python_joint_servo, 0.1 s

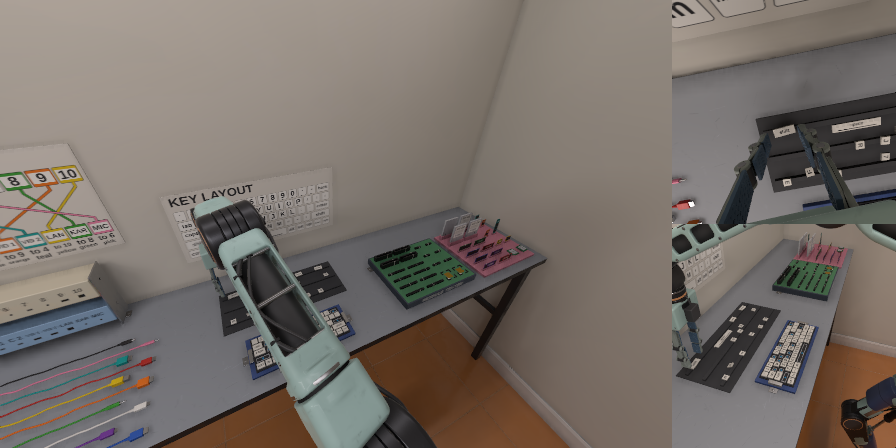R joints -5 63 -5 55 5 63 6, 687 34 56, -2 -1 -100, -9 -100 1, 48. Torso joints 361. Camera -7 84 716, 68 -47 -56, -57 -82 0
arm.servo_j([-0.095, 1.099, -0.090, 0.958, 0.084, 1.103, 0.102])
arm.gripper.move(0.048)
torso.move(0.361)

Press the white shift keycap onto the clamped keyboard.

arm.servo_j([-0.094, 1.093, -0.089, 0.968, 0.085, 1.089, 0.100])
